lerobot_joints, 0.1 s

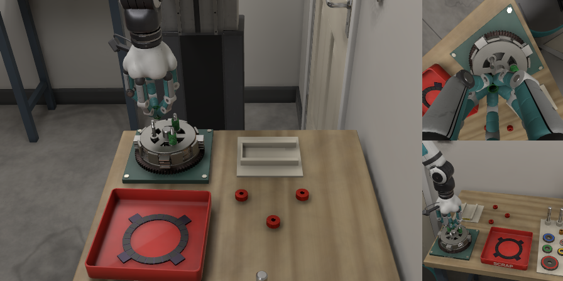R joints 4 28 124 0 29 -95, 486 -27 989, 0 0 -100, -1 100 0, 12, tips 0 -13 146, 13 -5 146, 8 11 146, -8 11 146, -13 -4 146. Torso joints 816. Base. Camera 1372 173 1562, -80 -8 -59, -7 100 -5
{"j1.pos": 3.9, "j2.pos": 27.7, "j3.pos": 123.8, "j4.pos": 0.2, "j5.pos": 28.6, "j6.pos": -94.6, "grip.pos": 7, "thumb_x.pos": 0.0, "thumb_y.pos": -13.4, "thumb_z.pos": 146.3, "index_x.pos": 13.4, "index_y.pos": -4.5, "index_z.pos": 146.3, "middle_x.pos": 8.5, "middle_y.pos": 11.5, "middle_z.pos": 146.1, "ring_x.pos": -8.1, "ring_y.pos": 10.9, "ring_z.pos": 146.1, "little_x.pos": -12.6, "little_y.pos": -4.0, "little_z.pos": 145.9, "t1.pos": 815.7, "forward.pos": 0.0, "left.pos": 0.0, "turn_left.pos": 0.0}

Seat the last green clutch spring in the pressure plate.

{"j1.pos": 5.2, "j2.pos": 27.7, "j3.pos": 124.7, "j4.pos": -0.1, "j5.pos": 27.8, "j6.pos": -95.5, "grip.pos": 0, "thumb_x.pos": 0.0, "thumb_y.pos": -2.8, "thumb_z.pos": 140.4, "index_x.pos": -0.9, "index_y.pos": 0.3, "index_z.pos": 137.5, "middle_x.pos": 1.1, "middle_y.pos": -1.3, "middle_z.pos": 137.2, "ring_x.pos": 0.9, "ring_y.pos": -0.9, "ring_z.pos": 137.5, "little_x.pos": 0.9, "little_y.pos": 0.1, "little_z.pos": 137.6, "t1.pos": 815.7, "forward.pos": 0.0, "left.pos": 0.0, "turn_left.pos": 0.0}
